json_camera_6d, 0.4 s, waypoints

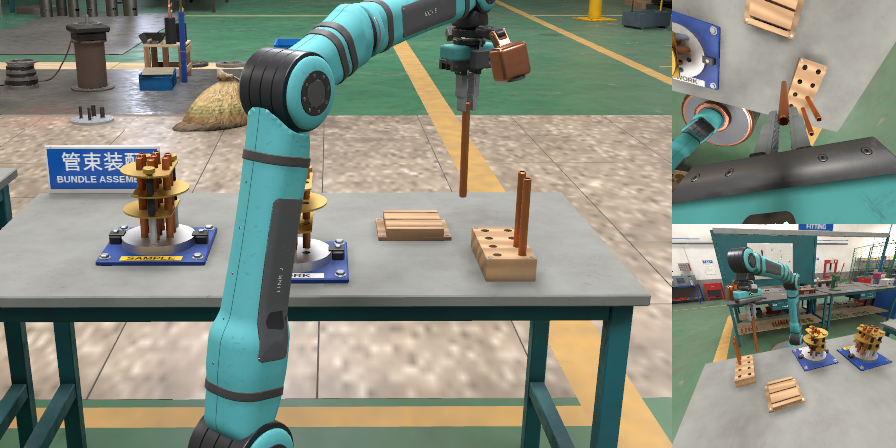R 264 -241 1793, 1 95 32, 87 -17 47, 15. Base. Camera 680, 0 -95 -32
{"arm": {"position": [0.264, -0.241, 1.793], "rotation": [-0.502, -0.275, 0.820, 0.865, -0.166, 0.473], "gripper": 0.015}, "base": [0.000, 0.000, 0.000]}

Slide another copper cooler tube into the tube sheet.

{"arm": {"position": [0.108, -0.310, 1.768], "rotation": [-0.502, -0.278, 0.819, 0.865, -0.164, 0.475], "gripper": 0.000}, "base": [0.000, 0.000, 0.000]}
